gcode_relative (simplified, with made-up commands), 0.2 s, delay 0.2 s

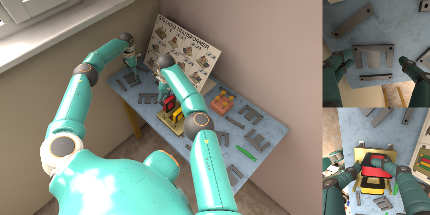R 489 168 111, -1 0 -100, 99 -15 -1, 39, tips 0 -36 145, 12 -2 143, -12 40 147. L 588 445 51, 0 1 -100, -53 -85 0, 90, tips 0 54 145, 12 -53 147, -12 -53 147. Base. Camera 11 -130 916, 44 31 -84, 51 -86 -6

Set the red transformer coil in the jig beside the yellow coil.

T1 G91 G1 X-1.8 Y-4.8 Z21.7 A0.0 B0.0 C0.0 S24.0
T2 G91 G1 X0.0 Y0.0 Z0.0 A0.0 B0.0 C0.0 S90.7
